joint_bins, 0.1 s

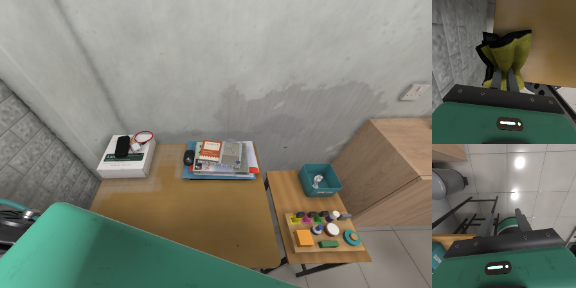R joints 1 93 -40 88 96 -51 57, 376 -697 116, 1 1 -100, -89 -46 -1, 50. L joints 18 98 -107 115 1 -17 104, 67 552 19, 1 0 -100, 30 -95 1, 11. Torso joints 730. Base. Head 17 49. Camera 127 17 778, 63 20 -75, 29 -96 0

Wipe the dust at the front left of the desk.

128 128 128 128 128 128 128 116 128 128 128 128 128 128 128 15 128 128 128 128 128 128
